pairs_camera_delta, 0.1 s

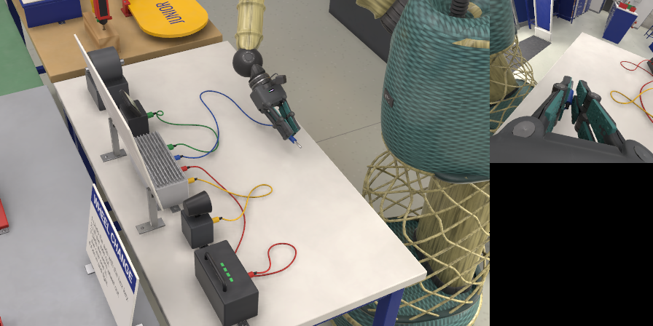R 125 -94 1954, 51 85 -15, -80 40 -45, 13. Camera 1313, 2 -74 -67

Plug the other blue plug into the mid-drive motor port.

position x=-30 y=-32 z=+8 rotation rx=+5.9 ry=+1.6 rz=+7.3 grip=-13
